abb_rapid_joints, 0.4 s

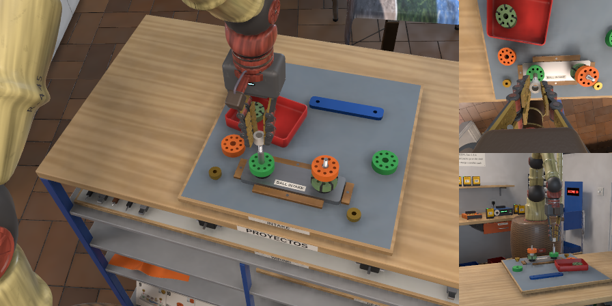R joints 2 9 34 95 0 42 -8, 561 -13 149, 1 0 -100, 11 -99 0, 20. Torso joints 259. Camera 9 -295 868, 53 34 -78, 44 -90 -9
MoveAbsJ [1.5,9.1,33.7,95.2,0.1,41.6,-8.0], vmax, fine, tool0;
g_MoveTo 19.8;
Set_torso [259.1];

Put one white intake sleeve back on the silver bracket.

MoveAbsJ [1.5,10.7,34.7,94.7,0.1,39.5,-7.9], vmax, fine, tool0;
g_MoveTo 14.1;
